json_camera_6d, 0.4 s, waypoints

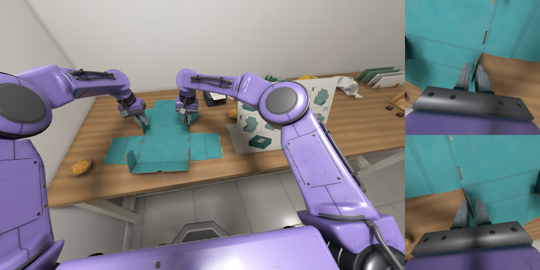R -82 -70 661, -15 63 76, -99 -5 -15, 19. L -286 -61 653, 15 61 78, -99 14 8, 18. Base. Camera 543, 0 -63 -78
{"right": {"position": [-0.082, -0.070, 0.661], "rotation": [0.052, 0.775, -0.629, -0.988, -0.052, -0.147], "gripper": 0.019}, "left": {"position": [-0.286, -0.061, 0.653], "rotation": [0.059, 0.780, -0.623, -0.987, 0.139, 0.080], "gripper": 0.018}, "base": [0.000, 0.000, 0.000]}

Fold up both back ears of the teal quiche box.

{"right": {"position": [-0.131, -0.044, 0.689], "rotation": [0.054, 0.775, -0.630, -0.941, -0.171, -0.291], "gripper": 0.018}, "left": {"position": [-0.236, -0.040, 0.685], "rotation": [0.059, 0.780, -0.622, -0.940, 0.254, 0.229], "gripper": 0.018}, "base": [0.000, 0.000, 0.000]}
